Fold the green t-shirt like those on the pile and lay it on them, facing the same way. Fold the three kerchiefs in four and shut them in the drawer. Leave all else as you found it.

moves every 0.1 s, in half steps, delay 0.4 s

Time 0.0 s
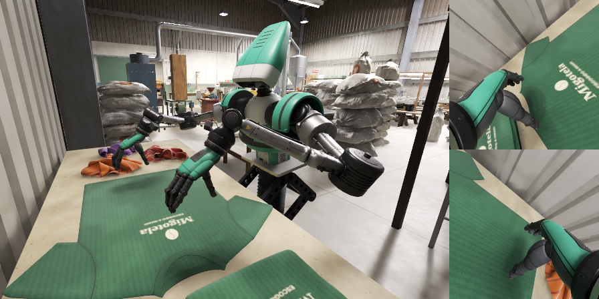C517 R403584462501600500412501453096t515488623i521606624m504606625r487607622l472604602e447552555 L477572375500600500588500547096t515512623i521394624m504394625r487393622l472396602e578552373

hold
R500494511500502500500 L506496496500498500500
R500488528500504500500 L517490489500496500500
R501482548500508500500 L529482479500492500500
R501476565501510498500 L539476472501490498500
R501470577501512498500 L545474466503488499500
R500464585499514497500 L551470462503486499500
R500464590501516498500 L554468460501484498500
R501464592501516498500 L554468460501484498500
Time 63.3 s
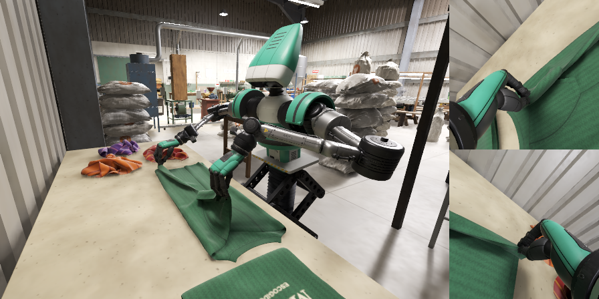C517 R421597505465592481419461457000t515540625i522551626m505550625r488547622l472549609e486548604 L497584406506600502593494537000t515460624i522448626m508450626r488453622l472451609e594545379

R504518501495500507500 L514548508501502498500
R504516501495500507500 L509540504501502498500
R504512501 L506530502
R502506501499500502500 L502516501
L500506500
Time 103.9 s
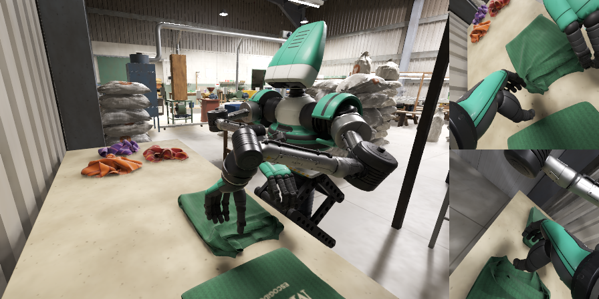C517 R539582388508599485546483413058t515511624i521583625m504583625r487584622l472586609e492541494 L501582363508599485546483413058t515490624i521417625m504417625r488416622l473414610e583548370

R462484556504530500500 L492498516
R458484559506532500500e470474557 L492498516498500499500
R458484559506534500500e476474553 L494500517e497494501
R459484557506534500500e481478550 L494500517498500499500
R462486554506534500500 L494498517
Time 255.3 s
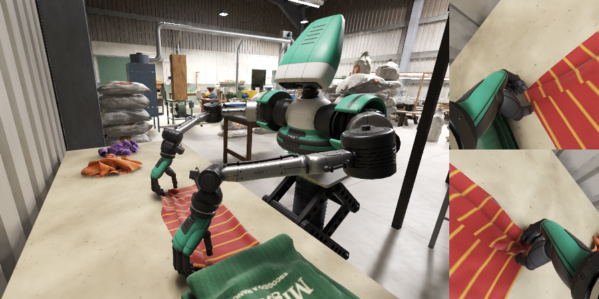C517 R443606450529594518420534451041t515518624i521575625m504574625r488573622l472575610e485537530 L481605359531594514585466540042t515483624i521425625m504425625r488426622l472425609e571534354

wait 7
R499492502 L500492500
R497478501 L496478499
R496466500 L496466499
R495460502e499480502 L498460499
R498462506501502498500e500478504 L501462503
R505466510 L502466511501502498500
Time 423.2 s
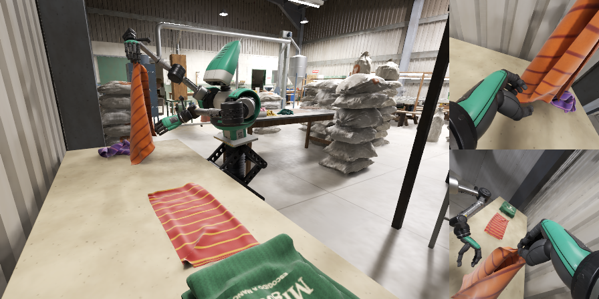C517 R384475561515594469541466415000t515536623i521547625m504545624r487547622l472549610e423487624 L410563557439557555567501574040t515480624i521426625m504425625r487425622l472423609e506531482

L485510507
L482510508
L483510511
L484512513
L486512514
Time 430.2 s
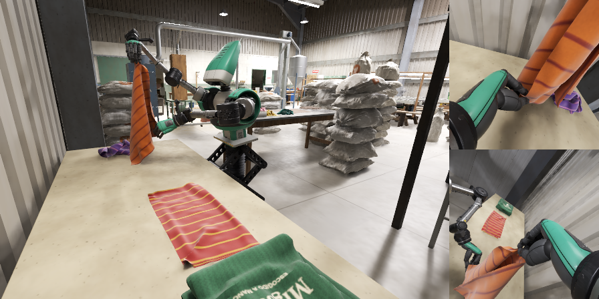C517 R386475562512594468533466412000t515536623i521547625m504545624r487547622l472549610e413494640 L406568553442562553569502572000t512459624i521452625m506450626r487454622l472451609e508530481

R512504507498514499500 L531470452491504495500
R514504508500512500500 L530470454491504495500
R514504508500514500500 L530468454491506496500
R514504508500516500500 L530466454489506496500
R516504508500514500500 L532464456489504496500
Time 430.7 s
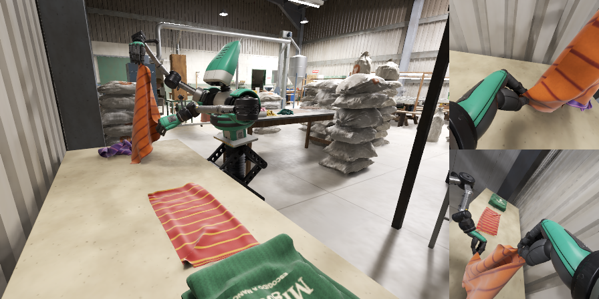C517 R389477563508594467522466409000t515536623i521547625m504545624r487547622l472549610e410498651 L414561539447568551573505568000t512459624i521452625m506450626r487454622l472451609e527526479

R515506510500514500500 L533462457488504498500
R515508510500516500500 L535460460486504497500
R516508508500516500500 L535458460487504495500
R516506508500516500500 L535456460489504496500
R518508509498516499500e508500535 L534454462489504496500t508462478
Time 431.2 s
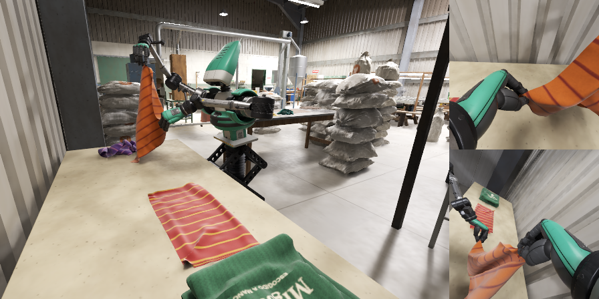C517 R393478565503594466509466406000t515536623i521547625m504545624r487547622l472549610e410500659 L423552526452574547576509564000t512458624i521452625m506450626r487454622l472451609e542526480

R518510509498514499500 L533452463487504495500
R517510511500514500500 L532452465486504497500
R518508509500516500500 L532452467488504498500
R518508509500516500500 L532450467489504496500
R518510509500516500500 L530448471486504497500
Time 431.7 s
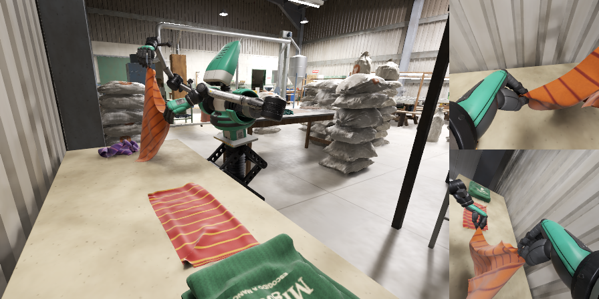C517 R396480567498594466496466406000t515536623i521547625m504545624r487547622l472549610e411500666 L431541516456580540579513560000t512458624i521451625m506450626r487454622l472451609e551526482

R518510509500516500500 L530450473486504497500
R518510509500516500500 L529448475486504497500
R517512511500516500500 L526446476485502499500
R518512509500516500500 L526446478484502498500
R518512509500516500500 L527446478484502498500
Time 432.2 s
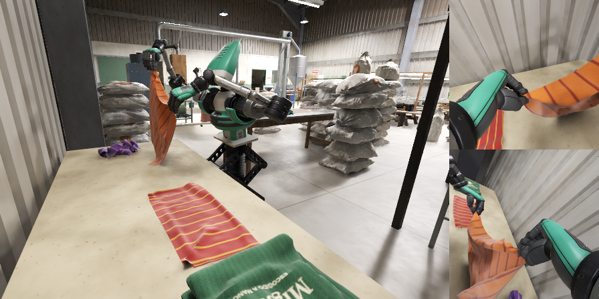C517 R402484570493594466481465408000t515536623i521547625m504545624r487547622l472549610e414501674 L441527506459586530581519555000t512458624i521451625m506450626r487454622l472451609e556526484

R520512510502516501500 L527442478483502500500
R520512510500516500500 L525442479483502500500
R520514510500516500500e513492518 L524440481484502498500
R517514511500516500500 L523440483485502499500
R518512509500516500500 L522444487485500499500
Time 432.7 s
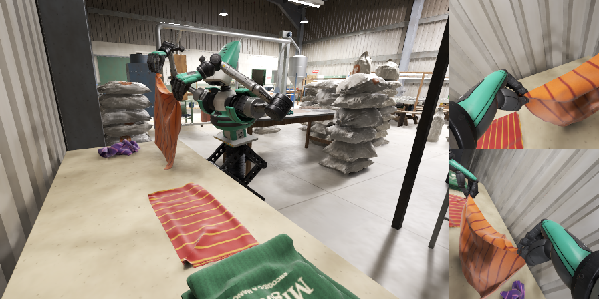C517 R406487572488594467467465412000t516536623i521547625m504545624r487547622l472549610e416500678 L449513499461590519583525550000t512457624i521451625m506449626r487454622l472451609e556524484

R516512508501514498500 L519450488487500499500e491480501
R512510507503510499500 L516458491489502500500e495480502
R511508504502508501500 L511468493492502499500
L506484496
hold
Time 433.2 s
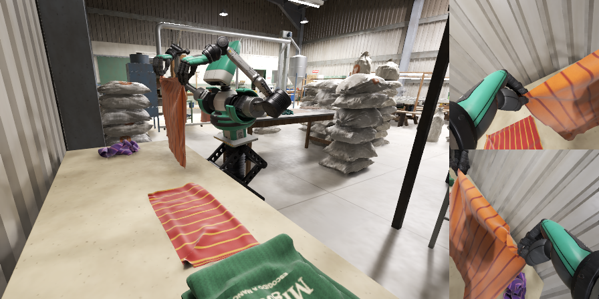C517 R411491575483594469454465418000t516536623i521547625m504545624r487547622l472549610e418499682 L455497493462592506584532545000t512457624i521451625m506449627r487454622l472451609e552519484

hold
hold
hold
hold
hold
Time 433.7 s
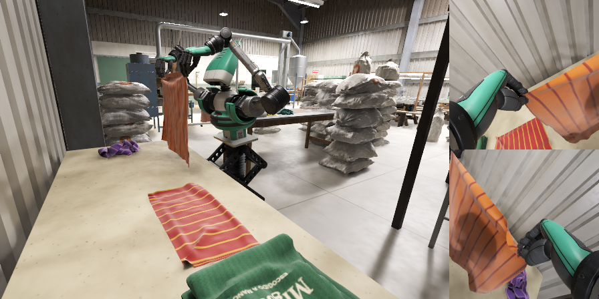C517 R413492576481594471450466420000t516536623i521547625m504544624r487547622l472549610e419498682 L457492492463593502584533542000t512457624i521451625m506449627r487454622l472451609e552517484

hold
hold
hold
hold
hold
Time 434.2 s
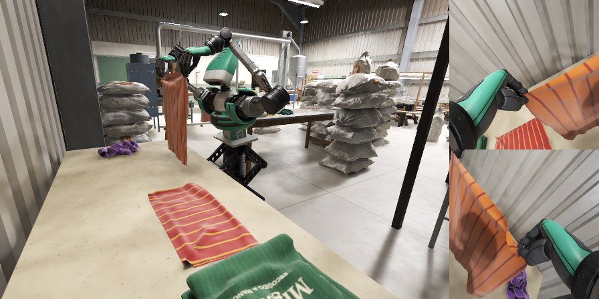C517 R413492576482594471450466420000t516536623i521547625m504544624r487547622l472549610e419498682 L457492492462593502584533542000t512457624i521451625m506449627r487454622l472451609e552517484

hold
hold
hold
R493504497 L493502495498502499500
R483510494 L485506490496504499500
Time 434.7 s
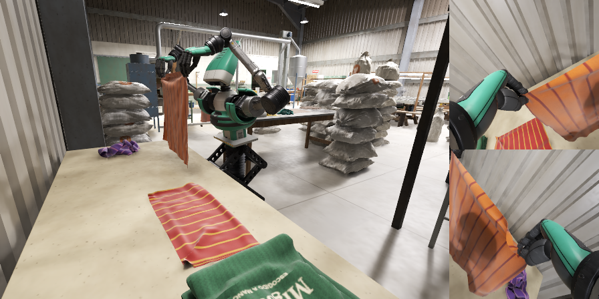C517 R413492576482594471450466420000t516536623i521547625m504544624r487547622l472549610e419498682 L457492492462593502584533542000t512457624i521451625m506449627r487454622l472451609e552517484

R475516488 L474510484496508499500
R468520483 L468512482496510500500
R463522479 L465516478494512500500
R459524478 L462518475493512497500
R457524479 L460520476493514497500
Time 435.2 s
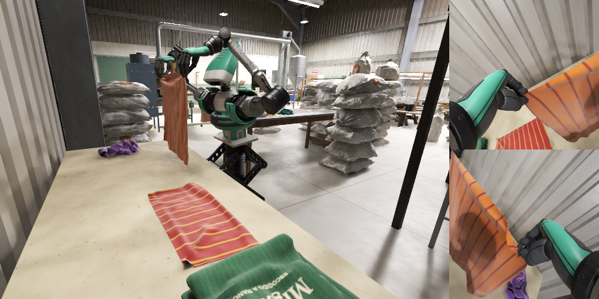C517 R410494575481594471450466420000t516536623i521547625m504544624r487547622l472549610e418499681 L455493491463593501586533540000t512457624i521451625m506449627r487454622l472451609e550517483

R458524480e492508493 L457520477494512500500
R459524478e493506491 L457520477496508500500
R459524478497500501500e491510490 L460518476497504501500
R457524477e490510488 L460518476
R457522477 L459520478499500502500
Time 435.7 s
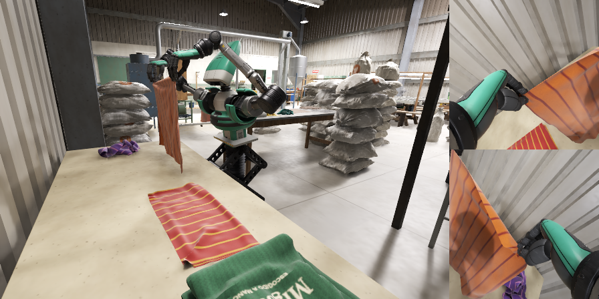C517 R400500569482594471450466420000t516536623i521548625m504545624r487547622l472549610e415502678 L444498484465594500590534527000t511457624i521451625m506449627r487454622l472451609e546516482

R457522479 L459522478
R457522479497500501500 L458522475499500502500
R457522477 L458520475
R457522477 L457520477499498504500e481494499
R457522477499500502500 L459522478
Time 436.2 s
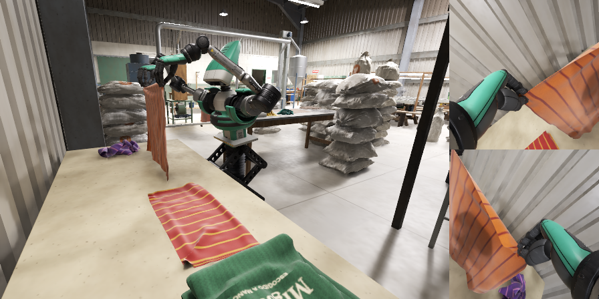C517 R388507563482594470451465420000t516536623i521548625m504545624r487547622l472549610e412505674 L433503478464593500591534524000t511457623i521451625m506449627r487454622l472451609e540516481

R458524480497500503500e493506485 L461522479
R460524481 L462524477499500502500
R460526481 L461524479
R460528481 L463526479
R463528479497502501500 L463528479499500504500
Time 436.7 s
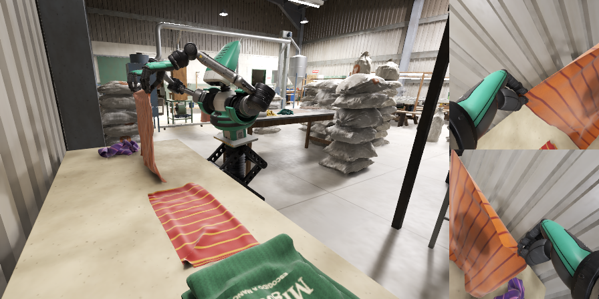C517 R376513556481593469451464421000t516536623i521548625m504544624r487547622l472549610e409507669 L421509472463593500590536524000t511457623i521451625m506449627r487454622l472451609e534515481

R465530480497502503500 L465530478
R464532482 L467532481
R466534483 L467534481499500504500
R466536483497500501500 L467536481
R466536483497500503500e495512485 L468538482499498502500e478504500
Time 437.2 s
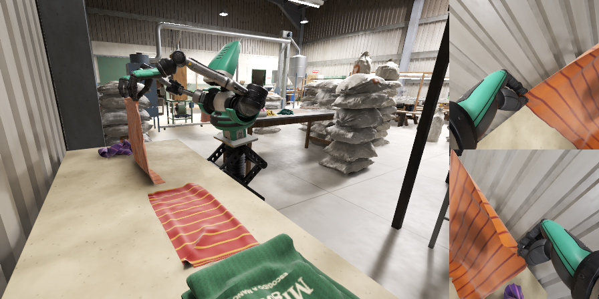C517 R366521551480593468451462422000t516536623i521548625m504544624r487547622l472549610e407511664 L410517466461592499590538524000t511457623i521451625m506449627r487454622l472451609e527516480

R466538483e496510483 L468538483499498502500e482504502
R468536483497500501500 L468536482499500504500e478506500
R468538483497500501500 L468540482499500504500
R466538483497500503500 L468540482
R468538483 L468540483
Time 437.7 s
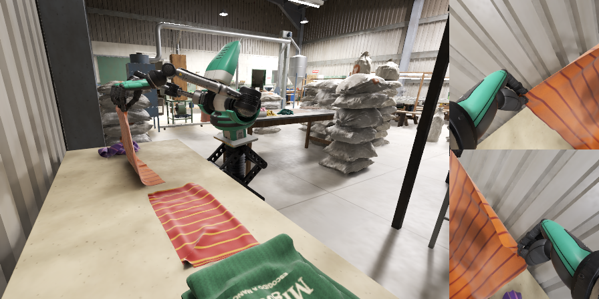C517 R356531546479592466452460422000t516536623i521548625m504544624r487547622l472549610e405514659 L401526461460592499589539524000t511457623i521451625m506449627r487454622l472451609e521517480

R467538485497500501500 L470538482499500504500
R467536485497500503500 L470538482
R470538484 L470538482499498504500
R470540484497502501500 L470538484499498504500
R470540484497502501500 L472540485499500504500
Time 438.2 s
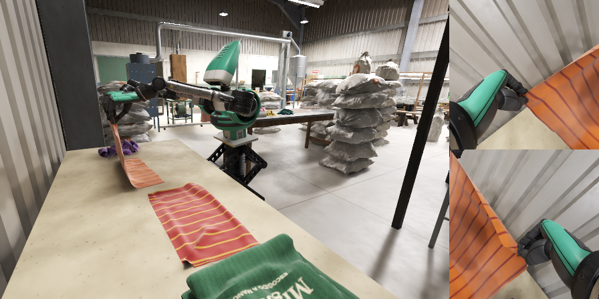C517 R348541541478591465452458423000t516536623i521548625m504544624r487547622l472549610e403519654 L393536457458591498588541524000t511457623i521451625m506449627r487454622l472451609e515520481

R470540484497500503500 L472540483499500504500
R471540487 L472540483
R471540487497500503500 L472542485499500504500
R473536487e502518471 L475538486
R476534489 L479534488499498502500
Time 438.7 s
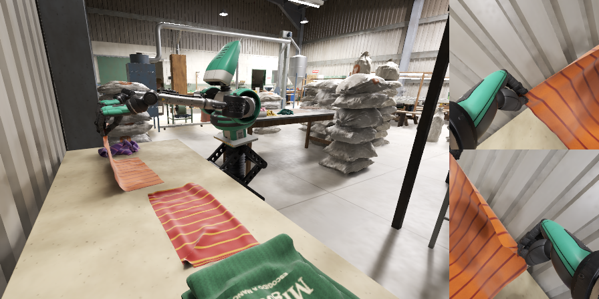C517 R338552536477590462452456424000t516536623i521548625m504544624r487547622l472549610e402527646 L383548452455589498587544524000t511456623i521451625m506449627r487454622l472451609e505526483

R482526491 L483526489499498502500
R486520492497500501500 L488520493499500502500
L493510495
R498502499
hold
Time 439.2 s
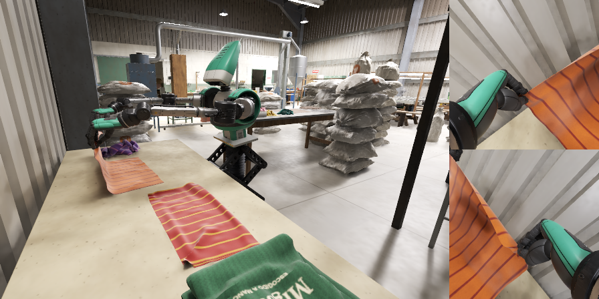C517 R331563532476589461453454425000t516536623i521547625m504544624r487547622l472549610e403532638 L376559448453588497586546524000t511456623i521451625m506449627r487454622l472451609e497532486

hold
hold
hold
hold
hold
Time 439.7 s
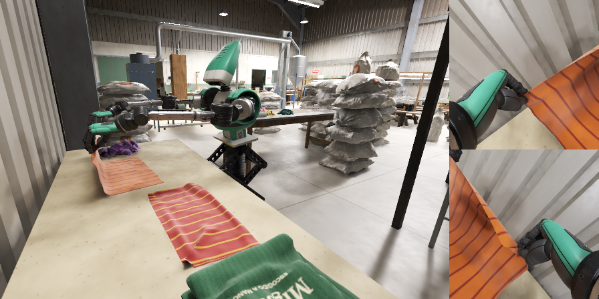C517 R330565532475588460453453425000t516536623i521547625m504544624r487547622l472549610e403534636 L375561447453588497585546524000t511456623i521451625m506449627r487454622l472451609e495533487

hold
R490504498502498501500 L509496505498498499500
R481510495502494501500 L515496512496494499500e531478486
R479518494500492500500 L521498517496492500500e541470483
R482522497500490500500 L526500521496492500500
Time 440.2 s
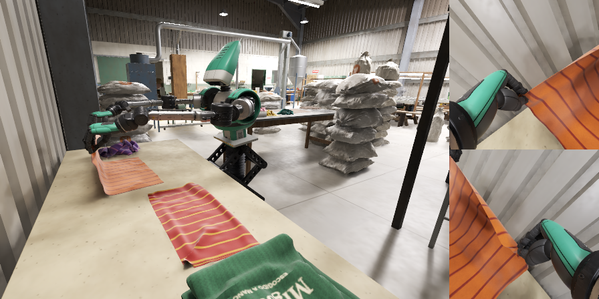C517 R330565532475588460453453425000t516536623i521547625m504544624r487547622l472549610e403534636 L375561447453588497585546524000t511456623i521451625m506449627r487454622l472451609e495533487

R495520502503494499500 L531502525496496499500
R507520509504498500500 L535512526
R515516516504500500500 L538518525
R524516522505500498500 L536522524
R531514525506500496500 L536528524
